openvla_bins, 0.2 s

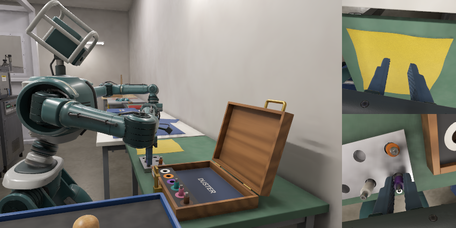R -92 197 967, -1 99 16, 28 15 -95, 15. L -107 56 1416, 1 99 -10, 99 0 11, 30. Base. Camera 387, 1 -99 -15

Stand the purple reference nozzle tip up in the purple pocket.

128 128 128 128 128 128 22 128 128 128 128 128 128 70 128 128 128
